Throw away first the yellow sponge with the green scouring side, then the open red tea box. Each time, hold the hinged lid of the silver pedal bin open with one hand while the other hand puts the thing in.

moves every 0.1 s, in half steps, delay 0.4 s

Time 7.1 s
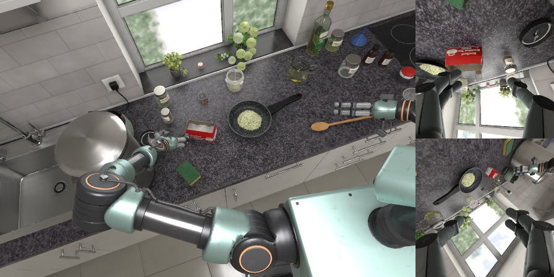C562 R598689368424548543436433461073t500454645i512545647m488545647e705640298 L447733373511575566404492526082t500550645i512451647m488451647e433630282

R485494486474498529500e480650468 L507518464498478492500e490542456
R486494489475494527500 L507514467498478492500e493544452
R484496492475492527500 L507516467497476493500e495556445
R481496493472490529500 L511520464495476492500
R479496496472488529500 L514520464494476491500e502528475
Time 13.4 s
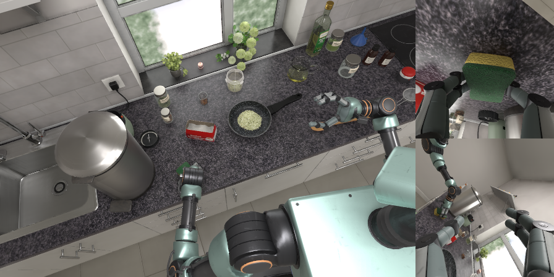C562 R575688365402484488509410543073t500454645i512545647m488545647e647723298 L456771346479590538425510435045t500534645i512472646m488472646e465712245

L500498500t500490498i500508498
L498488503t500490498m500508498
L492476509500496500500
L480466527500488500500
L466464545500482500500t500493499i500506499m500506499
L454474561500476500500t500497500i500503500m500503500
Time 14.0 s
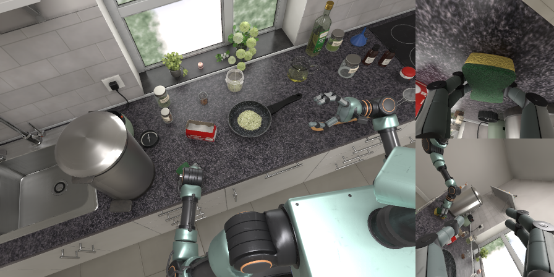C562 R575688365402484488509410543073t500454645i512545647m488545647e647723298 L455771347479590538425511435037t500530645i512476646m488475646e464711245

L445486574500470500500t500499500i500502500m500502500
L442496579500466500500
L442500579502466501500
L446504572502470501500t500493499i500505499m500506499
L457512560502476501500t500490499i500507499m500507499
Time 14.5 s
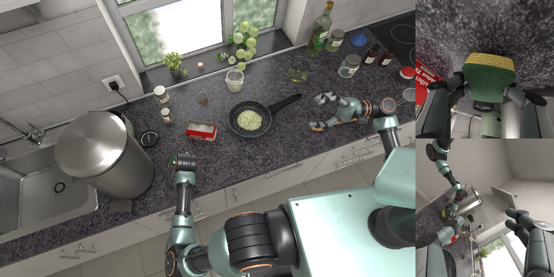C562 R575688365402484488509410543073t500454645i512545647m488545647e647723298 L445764360473590534438511422040t500531645i512475646m488475646e465714260

L471522538501484503500t500489498i500508498m500508498
L485526519499490502500t500489497i500509498m500509498
L494522506i500508498
L499516502t500496499i500504499m500504499
L501508498502500501500t500498500i500502500m500503500
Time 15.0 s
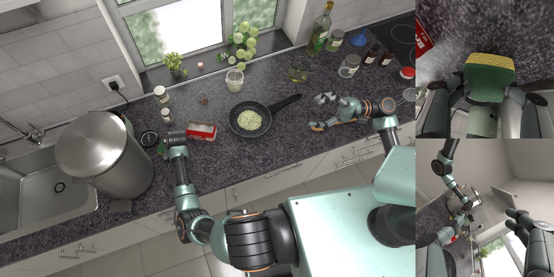C562 R575688365402484488509410543073t500454645i512545647m488545647e647723298 L431767377465590526459511409039t500531646i512475647m488475647e471715284

hold
hold
hold
Li500504499
Lt500501500i500499499m500499499
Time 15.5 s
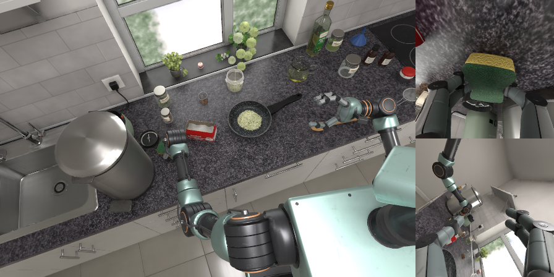C562 R576688365402484488509410543073t500454645i512545647m488545647e647723298 L431771379464590526461511409040t500531645i512475647m488474647e473715287

Lt500508500i500489500m500490500
Lt500513500i500483499m500484499
Lt500512500i500485499m500485499
Lt500510500i500488499m500488499
Lt500509500i500495500m500495500
Li500499500m500499500
Lt500506500
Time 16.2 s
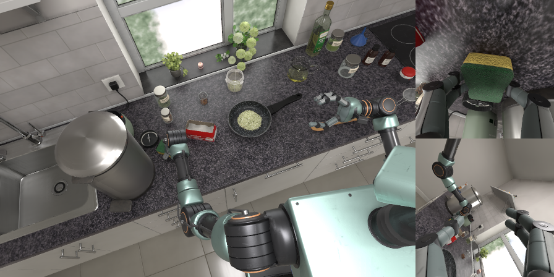C562 R576688365402484488509410543073t500454645i512545647m488545647e647723298 L431771379464590526461510409060t500539645i512462647m488462647e473715287

hold
Li500501500m500501500
hold
Lt500502500
L500500496t500507500i500495500m500495500
L505488492t500517500i500487500m500487500
L510472488t500525499i500480500m500480500
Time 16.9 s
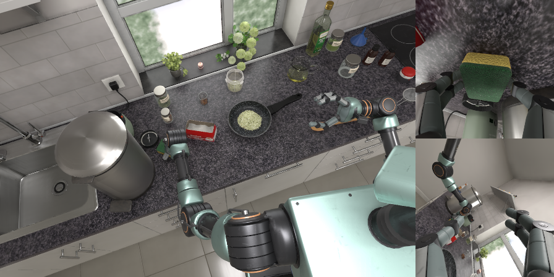C562 R576688365402484488509410543073t500454645i512545647m488545647e647723298 L431771379464590525461510409075t500547645i512456646m488456647e473715287

L514452483506504499500t500517499
L517446478510510499500t500506500
L508460477514518500500t500498501
L500476478520524499500
L497488479523530498500t500498500
L499492480523530498500
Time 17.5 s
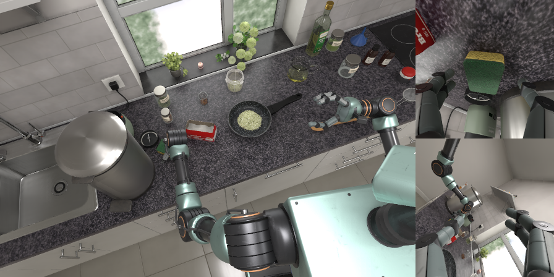C562 R575688365402484488509410543073t500454645i512545647m488545647e647723298 L433763375466589530458514410117t500570645i512436647m488436647e469716280

L501492479523530498500
L504494479523530498500
L505496477522530500500
L507496474523530501500
L508496469525528502500
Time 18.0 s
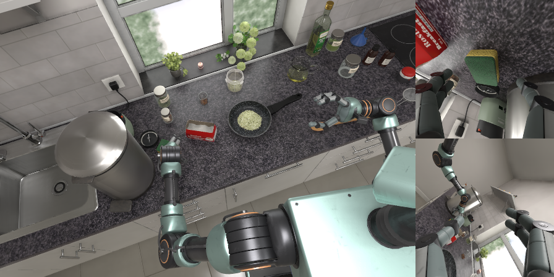C562 R575688365402484488509410543073t500454645i512545647m488545647e647723298 L434759371477581554437530428114t500566645i512435647m488435647e456708260

L508498465527526503500
L509500463526524505500
L511500462523520505500
L509500453522516507500
L507500445523514508500
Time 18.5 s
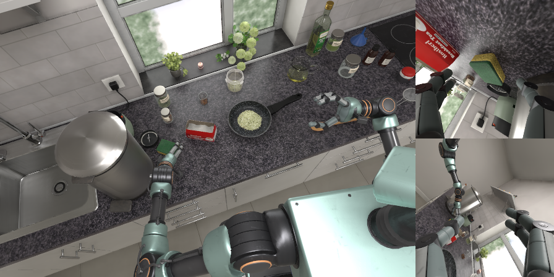C562 R575688365402484488509410543073t500454645i512545647m488545647e647723298 L436759364493567574421542455114t500566645i512435647m488435647e446693246

L507502438523514508500
L502500435521512509500
L496500428520508510500
L488500423520504513500
L482502410519502515500
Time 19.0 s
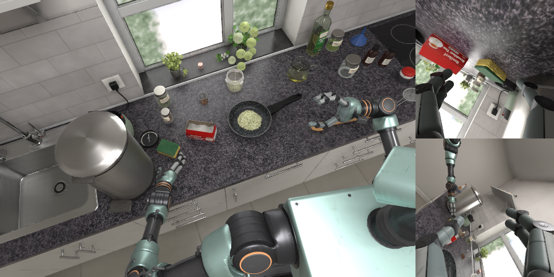C562 R575688365402484488509410543073t500454645i512545647m488545647e647723298 L438760352502550587413543478114t500566645i512435647m488435647e442683237

L476502401516502515500
L468504398514500516500
L464504401511500516500
L458506404506500516500
L448508407504500517500
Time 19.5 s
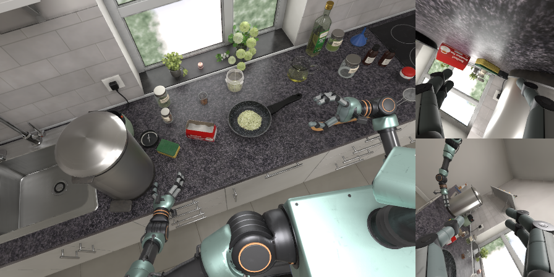C562 R575688365402484488509410543073t500454645i512545647m488545647e647723298 L434760330501535593407535488114t500566645i512435647m488435647e441674230

L439508413500500514500
L432508421496502514500
L424508434493506515500
L412508448491508513500
L404506469487510513500
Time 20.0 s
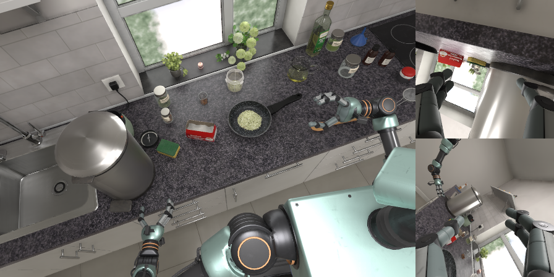C562 R575688365402484488509410543073t500454645i512545647m488545647e647723298 L420763304497531595403521490114t500566645i512435647m488435647e444672225

L401504488484512514500
L413504513481512511500
R503500499 L427506529479510510500
L442506534481508511500
L463508528485504509500
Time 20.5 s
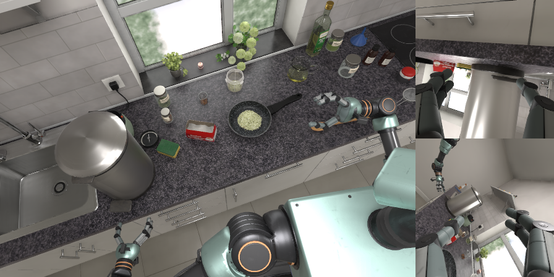C562 R575688364402484488509410543073t500454645i512545647m488545647e647723298 L396765293501540592400509498114t500566645i512435647m488435647e444679229

L480506520491502506500
L493502507
hold
hold
hold
